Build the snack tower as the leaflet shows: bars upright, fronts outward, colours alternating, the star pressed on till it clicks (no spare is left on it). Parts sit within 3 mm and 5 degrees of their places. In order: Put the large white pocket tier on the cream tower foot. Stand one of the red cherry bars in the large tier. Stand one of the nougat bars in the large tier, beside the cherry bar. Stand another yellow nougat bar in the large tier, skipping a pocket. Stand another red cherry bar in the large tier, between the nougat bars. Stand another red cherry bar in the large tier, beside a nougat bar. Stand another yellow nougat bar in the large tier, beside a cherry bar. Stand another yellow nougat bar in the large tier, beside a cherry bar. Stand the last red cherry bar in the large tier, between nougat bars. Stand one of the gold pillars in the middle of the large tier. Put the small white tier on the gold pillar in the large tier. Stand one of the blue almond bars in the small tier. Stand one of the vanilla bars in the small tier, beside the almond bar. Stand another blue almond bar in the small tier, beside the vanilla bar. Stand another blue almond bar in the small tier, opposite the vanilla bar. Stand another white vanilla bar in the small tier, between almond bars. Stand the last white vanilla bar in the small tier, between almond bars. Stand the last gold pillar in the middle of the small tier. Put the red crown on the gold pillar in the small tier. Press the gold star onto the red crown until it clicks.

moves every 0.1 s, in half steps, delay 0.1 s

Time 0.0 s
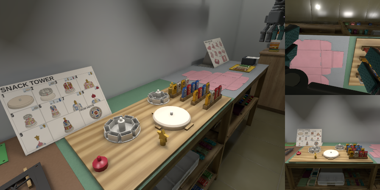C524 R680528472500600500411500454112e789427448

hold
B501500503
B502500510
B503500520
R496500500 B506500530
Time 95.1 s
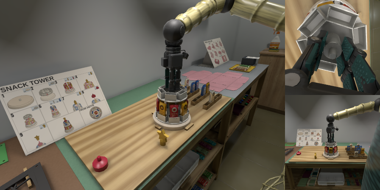C524 R532564415501600500521500402029e618475492

hold
hold
R502500499500500500512
hold
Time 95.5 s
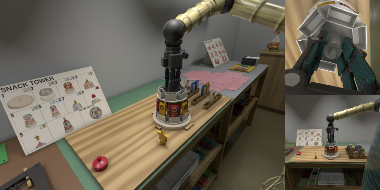C524 R532564415501600500521500402029e618476493

hold
hold
R499498498
R499484498
R502468499
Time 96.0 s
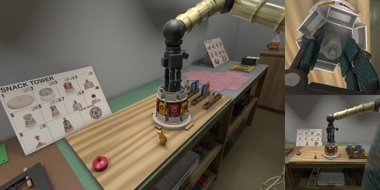C524 R532564415501600500521500402041e618476493

R503448501
R503436505501498502492e517482503
R512450521500492500500
R526476543500486500500
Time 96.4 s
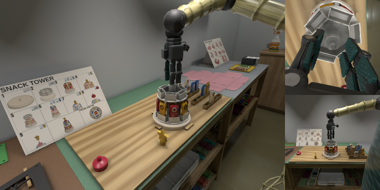C524 R533553416500600500522500402041e621472493

R541498569500480500500
R553514587502476499500e575534558
R556538595500472500500e581552564
R554558596500470500500e581560561
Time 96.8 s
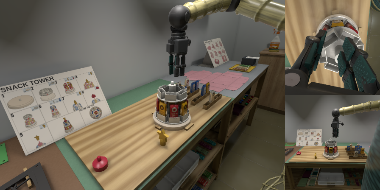C524 R541552430500600500536500407033e634476503

R556570595502472499500e580564555
R559576596502472499500
R557574589502472499500
R551570581502476499500
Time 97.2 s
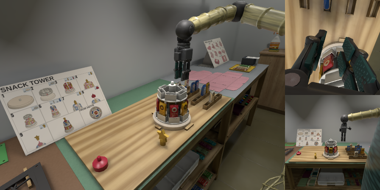C524 R553567451500600500556500417033e653490516

R535556561500482500500
R522538536500488500500
R510518515
R504504502
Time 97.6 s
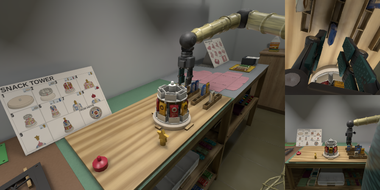C524 R562579465500600499567499426033e666499521

hold
hold
R497518499e493510500
R497538499
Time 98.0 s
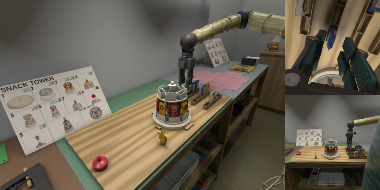C524 R563580466500600500567500426033e666500521

R498552501
R500552500
R501540497
R501524497
